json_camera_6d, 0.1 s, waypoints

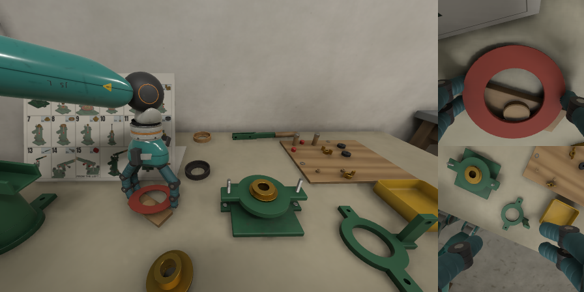R 247 -186 164, -1 86 51, 87 -24 43, 58, tips 0 -38 145, 12 37 147, -12 37 147. L -161 119 377, -8 93 35, 96 17 -22, 93, tips 0 59 146, 12 -50 147, -12 -52 147. Base. Head 0 30. Camera 310, 0 -87 -50
{"right": {"position": [0.247, -0.186, 0.164], "rotation": [-0.489, -0.443, 0.751, 0.872, -0.242, 0.425], "gripper": 0.058, "thumb": [0.000, -0.038, 0.145], "index": [0.012, 0.037, 0.147], "middle": [-0.012, 0.037, 0.147]}, "left": {"position": [-0.161, 0.119, 0.377], "rotation": [0.266, -0.314, 0.912, 0.961, 0.167, -0.222], "gripper": 0.093, "thumb": [0.000, 0.059, 0.146], "index": [0.012, -0.050, 0.147], "middle": [-0.012, -0.052, 0.147]}, "base": [0.000, 0.000, 0.000], "head": [-0.002, 0.525]}

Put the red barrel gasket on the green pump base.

{"right": {"position": [0.247, -0.186, 0.164], "rotation": [-0.482, -0.444, 0.755, 0.876, -0.248, 0.413], "gripper": 0.058, "thumb": [0.000, -0.039, 0.145], "index": [0.012, 0.037, 0.147], "middle": [-0.012, 0.037, 0.147]}, "left": {"position": [-0.161, 0.121, 0.377], "rotation": [0.263, -0.312, 0.913, 0.960, 0.175, -0.216], "gripper": 0.076, "thumb": [0.000, 0.046, 0.147], "index": [0.012, -0.042, 0.147], "middle": [-0.012, -0.044, 0.147]}, "base": [0.000, 0.000, 0.000], "head": [0.003, 0.523]}
